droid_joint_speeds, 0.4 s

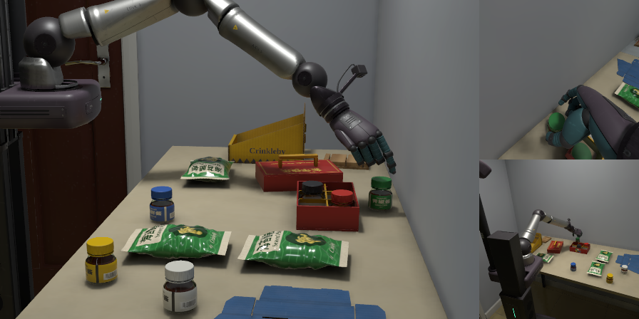R joints -4 72 -36 60 27 14 60, 800 -199 99, 47 18 -86, 34 -94 0, 41, tips 15 8 124, 15 86 125, 7 44 74, -10 40 66, -21 39 60. Torso joints 726. Base. Camera 472 -1602 458, 2 97 -24, 100 -2 0

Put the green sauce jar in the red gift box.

[-0.01, 0.13, -0.03, -0.03, 0.03, -0.09, 0.06, 0.64, 0.000, 0.012, 0.000, 0.000, -0.016, 0.000, 0.000, 0.000, 0.000, 0.000, 0.000, 0.000, 0.000, 0.000, 0.000, 0.000, 0.000, 0.000, 0.000]
